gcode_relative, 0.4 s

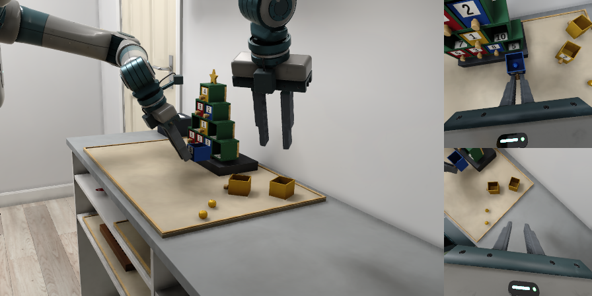R 562 -439 207, 31 22 -93, 58 -82 0, 34. L 559 -47 72, 51 0 -86, -1 -100 -1, 11. Base. Camera 85 -1043 395, 49 83 -26, 86 -50 3

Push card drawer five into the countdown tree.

T2 G91 G1 X7.6 Y-0.3 Z0.0 A0.0 B0.0 C0.0 S0.3
